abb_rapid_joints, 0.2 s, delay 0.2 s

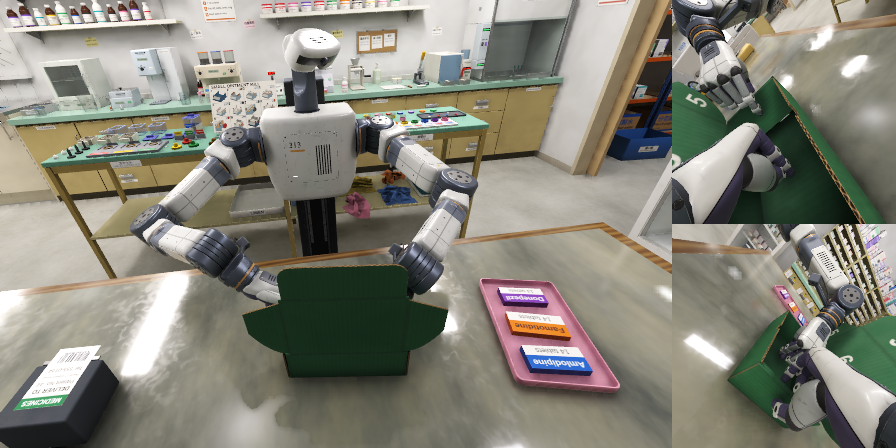R joints 64 37 -59 90 91 -60 -48, 606 -77 58, 26 14 -95, 8 98 17, 13, tips 15 30 123, 15 72 125, 6 43 71, -10 40 62, -21 40 56. L joints 77 23 -78 63 108 -69 -66, 630 51 14, 7 -1 -100, 13 99 0, 0, tips 8 -51 120, 19 -39 121, 6 -43 74, -10 -40 66, -21 -39 59. Torso joints 573. Base. Camera 1041 -15 569, -84 7 -53, 12 99 -5
T_ROB_R: MoveAbsJ [64.1,36.9,-59.1,89.8,90.6,-59.8,-47.6], vmax, fine, tool0;
T_ROB_R: g_MoveTo 12.7;
T_ROB_R: Set_thumb [15.3,29.9,122.8];
T_ROB_R: Set_index [15.5,71.8,124.9];
T_ROB_R: Set_middle [5.9,43.5,70.5];
T_ROB_R: Set_ring [-9.8,40.5,62.4];
T_ROB_R: Set_little [-21.4,39.6,56.5];
T_ROB_L: MoveAbsJ [77.3,22.9,-78.0,62.8,107.9,-69.4,-66.0], vmax, fine, tool0;
T_ROB_L: g_MoveTo 0.0;
T_ROB_L: Set_thumb [8.1,-51.0,120.3];
T_ROB_L: Set_index [18.8,-39.4,121.3];
T_ROB_L: Set_middle [6.1,-43.3,73.6];
T_ROB_L: Set_ring [-10.1,-40.4,66.2];
T_ROB_L: Set_little [-21.0,-39.0,59.2];
Set_torso [573.2];
Set_base [0.0,0.0,0.0];

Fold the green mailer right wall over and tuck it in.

T_ROB_R: MoveAbsJ [58.6,38.1,-53.8,87.6,99.4,-57.0,-58.2], vmax, fine, tool0;
T_ROB_R: g_MoveTo 0.4;
T_ROB_R: Set_thumb [15.6,36.2,122.4];
T_ROB_R: Set_index [15.6,61.9,123.5];
T_ROB_R: Set_middle [5.8,43.5,70.0];
T_ROB_R: Set_ring [-9.9,40.6,62.3];
T_ROB_R: Set_little [-21.3,39.6,55.9];
T_ROB_L: MoveAbsJ [76.4,22.3,-78.4,61.2,107.8,-69.3,-67.1], vmax, fine, tool0;
T_ROB_L: Set_thumb [15.3,-42.8,124.2];
T_ROB_L: Set_index [17.3,-50.7,124.9];
T_ROB_L: Set_middle [6.1,-43.3,74.2];
T_ROB_L: Set_ring [-10.1,-40.4,66.4];
T_ROB_L: Set_little [-20.6,-39.1,59.1];
Set_base [0.0,-0.1,0.0];
